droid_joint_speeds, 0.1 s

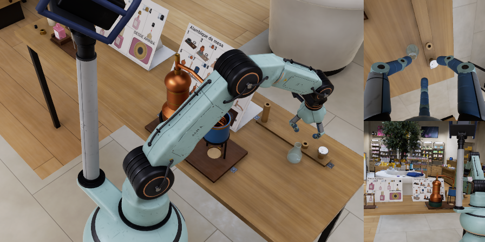R joints 18 34 82 11 46 19, 578 -169 171, 20 3 -98, 72 -69 12, 60, tips 0 -38 146, 33 19 147, -32 19 147. Torso joints 245. Base. Camera -460 -576 1307, 48 49 -73, 71 -70 0

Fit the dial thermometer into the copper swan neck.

[0.08, 0.87, -1.18, -0.24, 0.68, 0.32, 0.58, 0.000, 0.000, 0.000, 0.000, 0.000, 0.000, 0.000, 0.000, 0.000, 0.000, 0.000, 0.000, 0.00]
